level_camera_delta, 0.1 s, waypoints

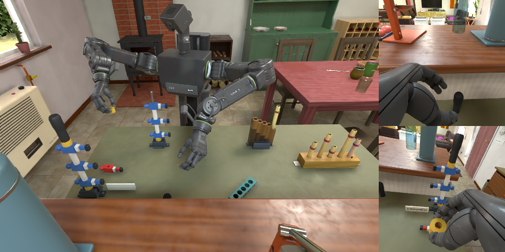R -331 399 700, 42 88 -20, -41 -1 -91, 19, tips 13 22 105, 21 52 106, 5 54 105, -9 36 47, -18 34 43. L -37 471 469, -63 76 -17, -27 0 96, 40, tips 13 -13 105, 20 -66 105, 6 -65 106, -8 -34 56, -18 -33 50. Base. Camera 643, -1 58 82, 100 3 0

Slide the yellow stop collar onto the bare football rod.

R546459527501496500485t501513497i499493498m500495498r500500500l501499501 L506546459499497502499t500500500i500500500m500500500r500500499l500500498 B500500500
